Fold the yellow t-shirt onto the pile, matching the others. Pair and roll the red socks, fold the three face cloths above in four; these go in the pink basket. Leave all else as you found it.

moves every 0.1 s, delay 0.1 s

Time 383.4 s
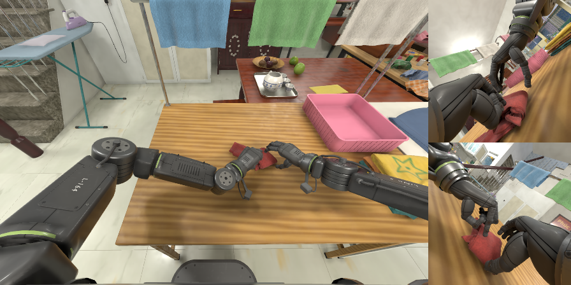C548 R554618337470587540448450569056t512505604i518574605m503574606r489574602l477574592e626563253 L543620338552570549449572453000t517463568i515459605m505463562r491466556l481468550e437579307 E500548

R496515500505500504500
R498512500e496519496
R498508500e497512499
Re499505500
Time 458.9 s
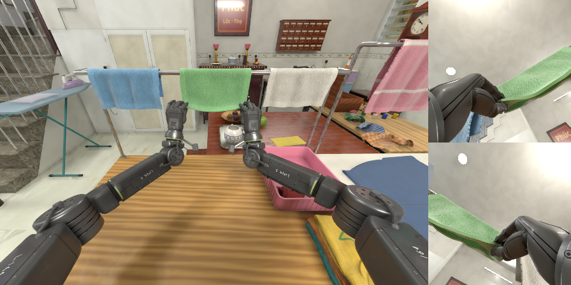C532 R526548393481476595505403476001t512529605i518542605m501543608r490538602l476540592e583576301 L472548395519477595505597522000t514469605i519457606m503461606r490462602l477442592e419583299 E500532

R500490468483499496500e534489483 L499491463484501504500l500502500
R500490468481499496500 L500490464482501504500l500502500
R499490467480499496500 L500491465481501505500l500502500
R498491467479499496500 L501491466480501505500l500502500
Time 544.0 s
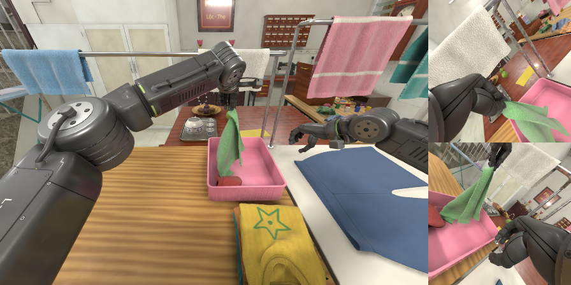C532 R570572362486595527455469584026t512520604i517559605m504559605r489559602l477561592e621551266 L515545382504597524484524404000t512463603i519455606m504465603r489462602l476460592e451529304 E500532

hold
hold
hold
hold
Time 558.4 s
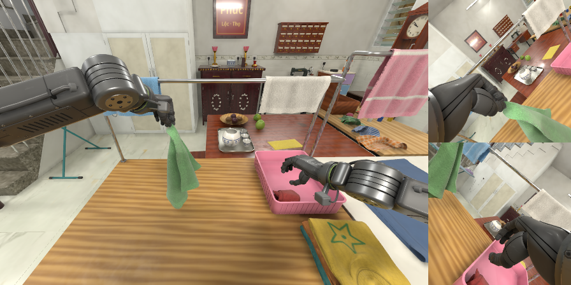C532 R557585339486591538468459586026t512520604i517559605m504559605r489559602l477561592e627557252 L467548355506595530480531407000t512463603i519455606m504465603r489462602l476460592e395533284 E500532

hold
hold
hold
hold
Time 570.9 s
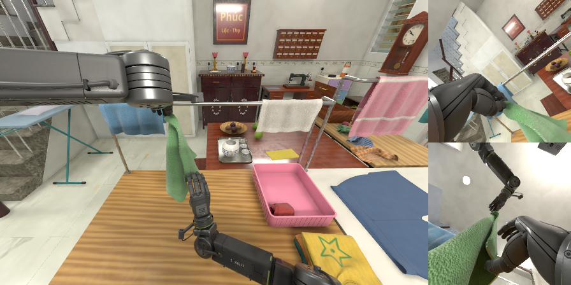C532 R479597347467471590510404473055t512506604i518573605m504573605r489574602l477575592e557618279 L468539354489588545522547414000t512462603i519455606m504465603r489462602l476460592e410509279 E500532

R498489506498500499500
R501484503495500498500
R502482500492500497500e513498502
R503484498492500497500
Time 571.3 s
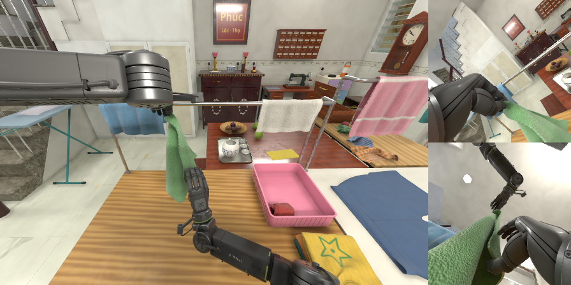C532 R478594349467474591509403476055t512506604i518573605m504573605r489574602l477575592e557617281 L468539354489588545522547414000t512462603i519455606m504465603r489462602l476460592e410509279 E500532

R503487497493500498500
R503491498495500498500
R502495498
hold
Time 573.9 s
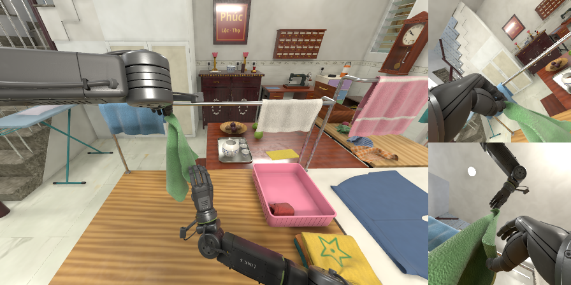C532 R482590346466486593505401487046t512511604i517569605m504569605r489570602l477571592e565618278 L468539354489588545522547414000t512462603i519455606m504465603r489462602l476460592e410509279 E500532

R501504498t500504500i500495500m500495500r500495500l500495500
R501504498t500504500i500495500m500495500r500495500
R501503499t500503500i500495500m500495500r500495500l500496500
R501503499t500503500i500495500m500495500r500495500l500496500
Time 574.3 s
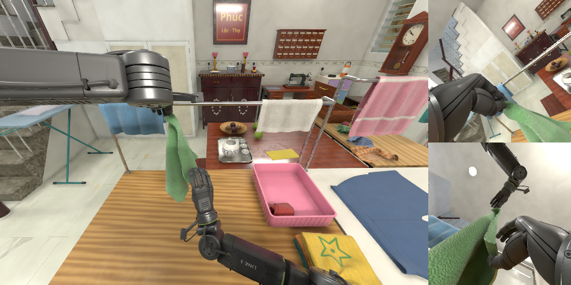C532 R482592346466487593504401488036t512515604i517563605m504564605r490564602l477566592e565618277 L468539354489588545522547414000t512462603i519455606m504465603r489462602l476460592e410509279 E500532

R501503499t500503500i500495500m500495500r500494500l500496500
R500504499499500500500t500503500i500495500m500495500r500494500l500496500
R501504499t500503500i500495500m500495500r500494500l500495500
R501504499t500504500i500495500m500495500r500494500l500495500
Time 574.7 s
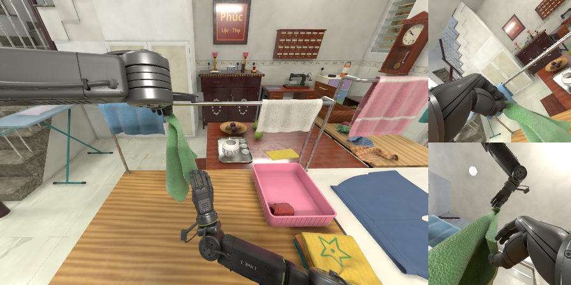C532 R482593346466487593504401488026t513518604i517557605m504557605r490557603l477561592e565619277 L468539354489588545522547414000t512462603i519455606m504465603r489462602l476460592e410509279 E500532

R501504499i500495500m500495500r500494500l500495500
R501503499t500504500i500495500m500495500r500494500l500495500
R501503499499500500500t500504500i500495500m500495500r500494500l500495500
R501503499t500504500i500494500m500495500r500494500l500494500
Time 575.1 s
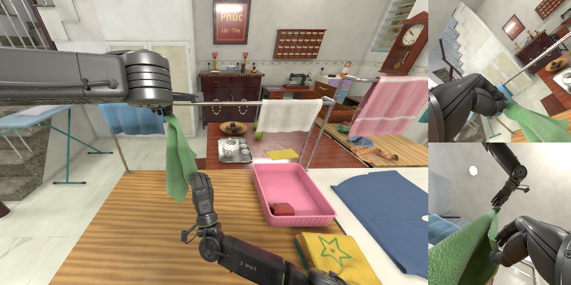C532 R482594346466488593504401489016t513522604i517551605m504551605r489550603l477555592e565619277 L468539354489588545522547414000t512462603i519455606m504465603r489462602l476460592e410509279 E500532

R501504499t500504500i500494500m500495500r500494500l500494500
R500504499t500504500i500494500m500495500r500494499l500494500
R500504499500500499500t500504500i500494499m500494499r500494499l500494500
R500503498t500504500i500493498m500494499r500494500l501494500
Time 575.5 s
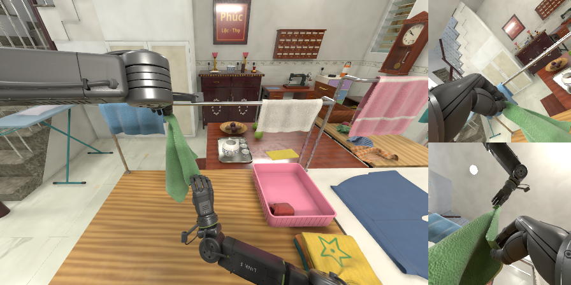C532 R482596346466489593504401489005t513527604i517545606m504545606r489543602l476547592e565619277 L468539354489588545522547414000t512462603i519455606m504465603r489462602l476460592e410509279 E500532

Rt500505500m500495500l501494500
Rt500506500m500495500r500498500l501495500
R501500499t500505500
Rt501515495i499492497m500495497
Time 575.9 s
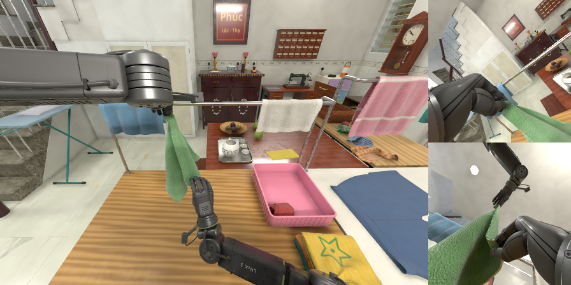C532 R482597345465489593503401489002t513528605i518543606m503542607r489538602l477541592e565619276 L468539354489588545522547414000t512462603i519455606m504465603r489462602l476460592e410509279 E500532

Rt503527488i498485493m501491494
Rt504535481i497480490m501488493
hold
Rt504533482
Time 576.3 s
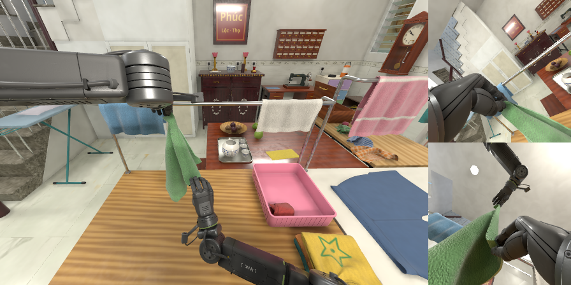C532 R482597346465489593503401489000t513531605i518542606m505542606r489538602l477540592e565619276 L468539354489588545522547414000t512462603i519455606m504465603r489462602l476460592e410509279 E500532

Rt504531483
hold
hold
hold
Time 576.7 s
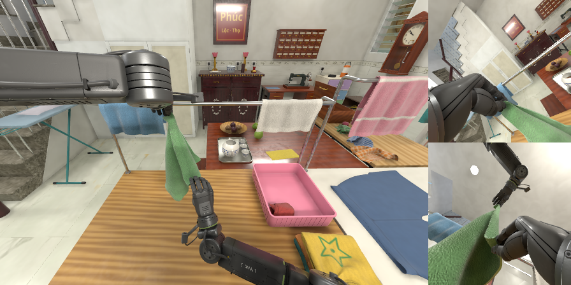C532 R482597346465489593503401489000t513533604i519543606m504543607r489538602l477540592e565619276 L468539354489588545522547414000t512462603i519455606m504465603r489462602l476460592e410509279 E500532

hold
hold
hold
hold
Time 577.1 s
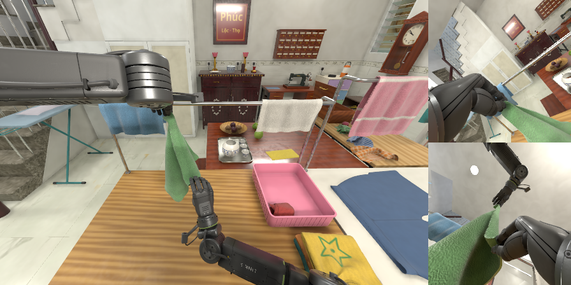C532 R482597346465489593503401489000t513533604i519543606m504543607r489538602l477540592e565619276 L468539354489588545522547414000t512462603i519455606m504465603r489462602l476460592e410509279 E500532

hold
hold
hold
hold
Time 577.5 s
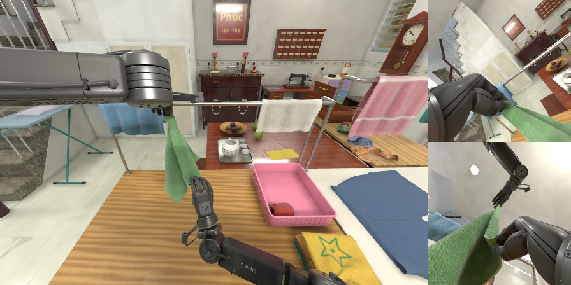C532 R482597346465489593503401489000t513533604i519543606m504543607r489538602l477540592e565619276 L468539354489588545522547414000t512462603i519455606m504465603r489462602l476460592e410509279 E500532

hold
hold
hold
hold
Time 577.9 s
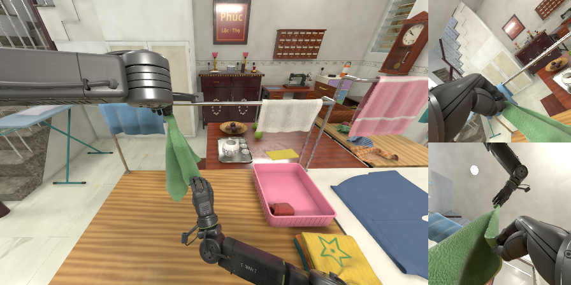C532 R482597346465489593503401489000t513533604i519543606m504543607r489538602l477540592e565619276 L468539354489588545522547414000t512462603i519455606m504465603r489462602l476460592e410509279 E500532

R507497499497499499500 L499501498500501500500
R513495500495498498500 L498502498499503500500e496499496
R523491501491497497500 L495505497498505499500e492499493
R530488502489496496500 L494507497497506499500e490499491
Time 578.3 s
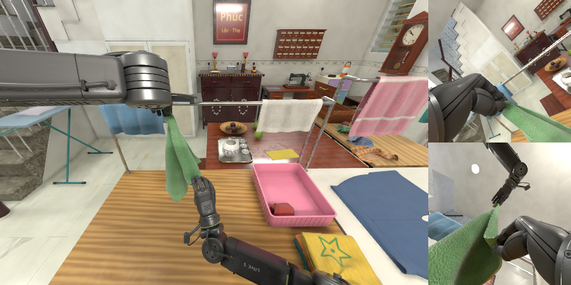C532 R484596346464492593502400493000t513533604i519543606m504543607r489538602l477540592e567619276 L467539354489589545520546414000t512462603i519455606m504465603r489462602l476460592e409509279 E500532

R534486502486495495500 L493509497497507499500e487504492
R534484502485494495500 L492510497497508499500
R532483502484493495500 L492511497497508499500
R530482502483493496500 L492512496496508500500
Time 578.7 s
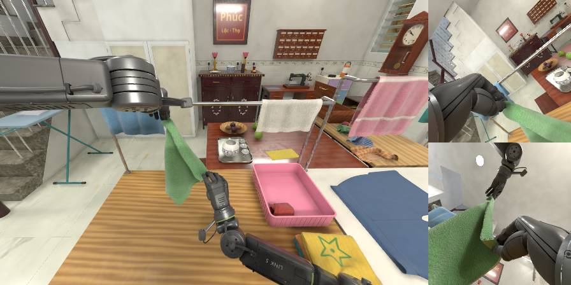C532 R494593347460508591497400508000t514533604i519544606m504543607r489538602l477540592e579617274 L465542354494590543514543411000t512462603i519455606m504465603r489462602l476460592e405509276 E500532

R528481501482493496500 L492513496497508500500
R526480501482493496500 L493514495497508500500
R524480500481493496500 L493515495497508500500
R522481501481493496500 L494515495497508499500
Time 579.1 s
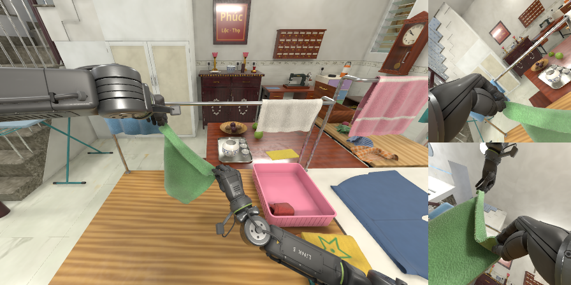C532 R502588348454527585492404526000t514533604i519544606m504543607r489538602l477540592e591611273 L463546353497592540507540409000t512462603i519455606m504465603r489462602l476460592e400513274 E500532

R520482501480493497500e534454512 L494515495497508500500
R519483501480493498500e531452512 L495516496497507500500
R517483501480494500500 L495516496497507500500
R516484501479495500500 L496517496497506500500
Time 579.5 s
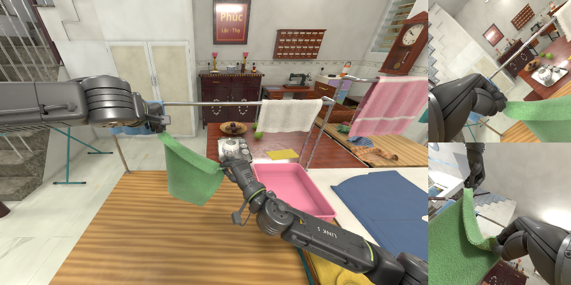C532 R508583348449545573486412544000t514534604i519544606m504543608r489538602l477540592e601598276 L461552352501593537499537407000t512462603i519455606m504465603r489462602l476460592e396517273 E500532

R515485501479495500500 L496517496497506500500
R514485501479495501500 L497517496497506500500
R512486501479494501500 L497516496498506500500t505472484
R511486501480494502500 L498516496498506500500
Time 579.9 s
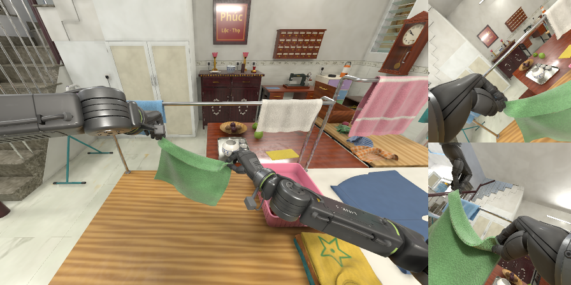C532 R512579349445559559483423562000t514534604i519544606m504543608r489538602l477540592e608585278 L460557351503594534493534406000t512462603i519455606m504465603r489462602l476460592e393520273 E500532

R509487501480494503500t503529484 L499515496498505500500
R508487501481493505500 L500515496499505500500
R508489502481493506500 L500514496499504500500
R507489502481492507500 L500514497499504500500
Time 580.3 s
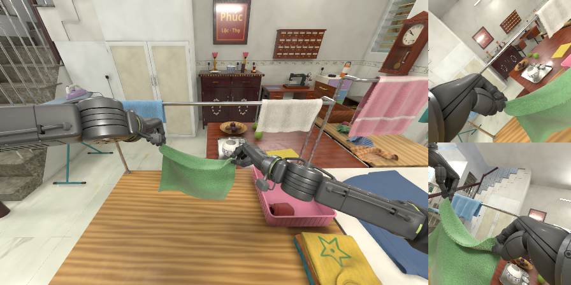C532 R515576349440568542481437575000t514534603i519544606m504543608r489538602l477540592e612574279 L460562350505595532488532406000t512461603i519454607m504465603r489462602l476460592e391523272 E500532

R507489502481492508500e505468500 L500513497499503500500
R506490502481492508500 L500513497500503500500
R505490502482492508500 L500513497500503500500
R504491502482493507500 L500512497500504500500
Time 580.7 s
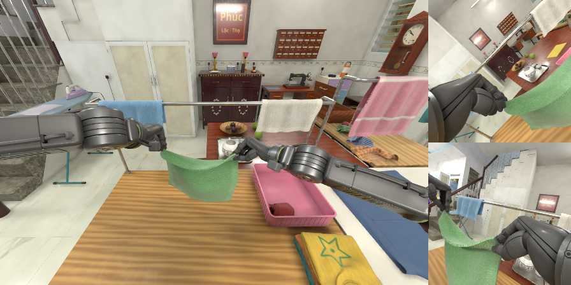C532 R517573349432570522478452585000t514534603i519544606m504543608r489538602l477540592e614564278 L460566349506595531484532406000t512461603i519454607m504465603r489462602l476460592e389526272 E500532

R503492501485494506500 L499510497
R502493501487495505500 L500508498499503500500
L500505498
hold
